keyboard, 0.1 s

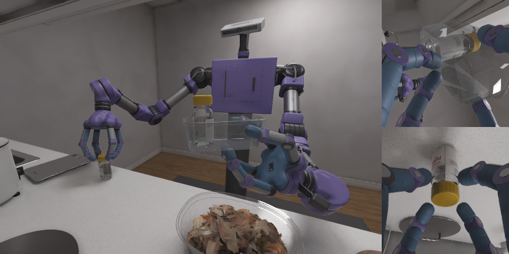R -349 281 638, 4 94 -34, 77 -25 -59, 55, tips 0 -38 178, 37 0 178, 0 37 178, -37 0 178. L 87 135 357, -86 -50 -7, 41 -61 -68, 67, tips 0 67 179, 19 0 173, 0 -20 174, -62 -3 179. Camera 380, 0 25 97, 100 1 0

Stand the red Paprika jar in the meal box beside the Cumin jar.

R> x7 thumb 0 3 -1 index -4 0 -2 middle 0 -4 -2 ring 4 0 -2 L> x15
